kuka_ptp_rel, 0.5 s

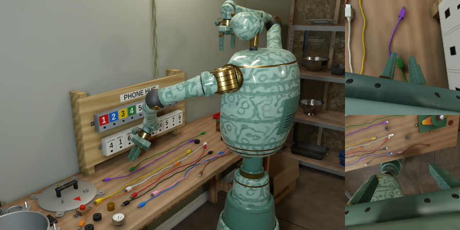R joints 155 50 -113 108 -94 131 -172, 326 -251 601, 0 0 -100, 0 -100 0, 110. L joints 76 30 -121 71 78 -85 165, 512 356 76, 18 57 -80, 97 -25 4, 26. Torso joints 450. Base. Camera -653 1362 818, 62 -72 -32, -76 -65 -2

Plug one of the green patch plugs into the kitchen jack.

R: PTP_REL {A1 0.03, A2 -0.01, A3 0.04, A4 0.04, A5 0.03, A6 0.01, A7 0.06}
L: PTP_REL {A1 -6.21, A2 -5.72, A3 1.42, A4 -12.42, A5 -0.85, A6 4.38, A7 -3.04}
L: GRIP(41.8)
